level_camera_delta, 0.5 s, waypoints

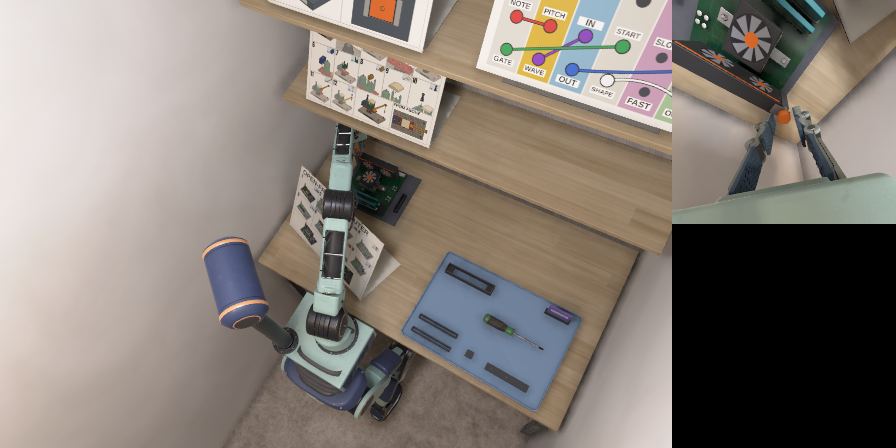R -256 1679 1087, -6 98 18, -95 0 -30, 33. Base. Camera 1800, -18 89 42, 98 19 0

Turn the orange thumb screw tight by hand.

R500501500507377477500
